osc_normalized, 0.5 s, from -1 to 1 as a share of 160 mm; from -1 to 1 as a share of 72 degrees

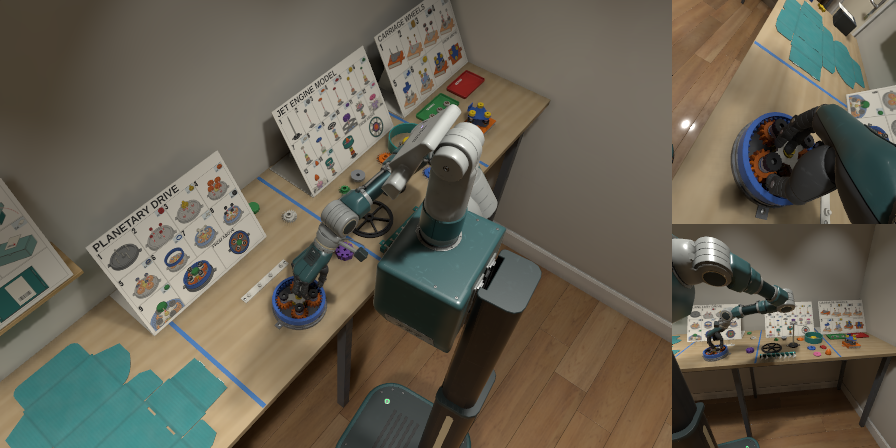R 350 -17 75, 0 0 -100, 28 96 0, 33, tips 15 23 125, 24 70 126, 6 71 126, -10 40 66, -21 39 60. Base. Camera -124 603 1351, 33 -52 -79, -84 -54 0

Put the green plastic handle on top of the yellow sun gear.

[0.003, -0.001, 0.082, 0.000, 0.000, 0.000, 0.27, -0.001, -0.023, 0.000, -0.006, 0.036, 0.005, 0.000, -0.033, -0.014, 0.000, 0.000, 0.000, 0.000, 0.000, 0.000, 0.000, 0.000, 0.000]
